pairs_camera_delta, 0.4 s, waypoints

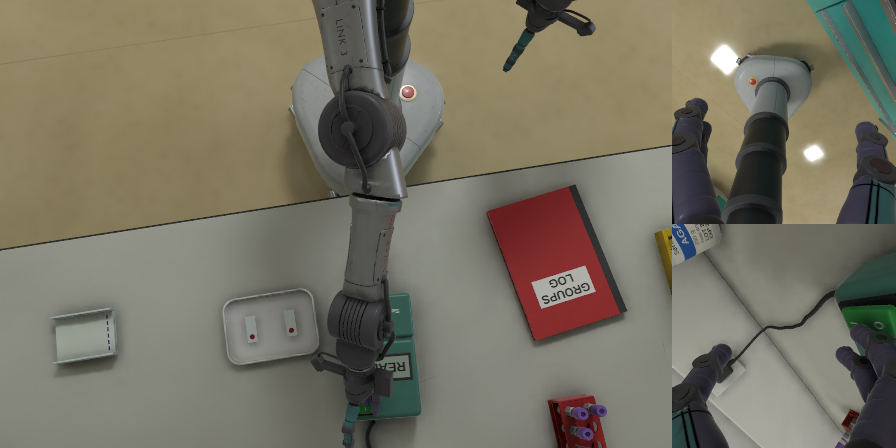R 32 266 800, 2 89 45, 40 -42 81, 66, tips 0 -38 96, 8 43 95, -8 37 97. L 278 -268 883, 0 22 98, -59 79 -18, 83, tips 0 50 96, 8 -49 97, -8 -49 97. Camera 938, 0 -22 -98

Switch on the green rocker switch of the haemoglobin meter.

R: position x=+0 y=+1 z=+8 grip=-3 thumb thumb_x=+0 thumb_y=-1 thumb_z=+0 index index_x=+0 index_y=-6 index_z=+2 | L: position x=+1 y=+0 z=+0
